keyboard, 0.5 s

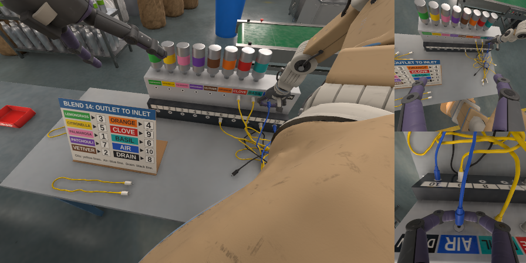R 333 531 563, 5 94 35, -99 -1 17, 10, tips 0 -14 129, 0 12 130. L -134 151 287, 33 82 48, 94 -25 -22, 126, tips 0 75 146, 0 -74 147. Base. Head -45 52. Camera 706, 0 79 61, 100 0 0

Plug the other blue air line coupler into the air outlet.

R> d3 w15 k1 x10
